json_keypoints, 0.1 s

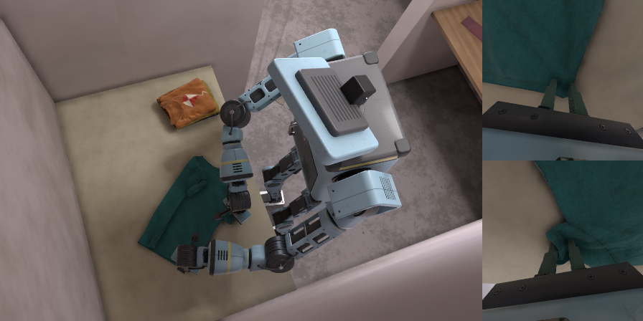R 329 126 15, 0 1 -100, 48 -88 -1, 22. L 542 281 14, 0 0 -100, -74 67 0, 22. Base. Camera 558 492 1670, -17 -33 -93, -97 20 11
{"right": {"points": [329.0, 125.3, 135.1, 319.2, 144.6, 15.2, 339.3, 107.9, 14.9]}, "left": {"points": [542.0, 281.1, 134.3, 526.4, 295.4, 14.2, 557.9, 267.1, 14.3]}, "base": [0.0, 0.0, 0.000]}

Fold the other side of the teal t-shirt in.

{"right": {"points": [330.7, 123.4, 132.1, 322.1, 140.3, 12.2, 339.3, 108.9, 11.9]}, "left": {"points": [543.2, 280.4, 130.3, 530.2, 292.3, 10.2, 556.6, 268.7, 10.3]}, "base": [0.1, 0.0, 0.000]}
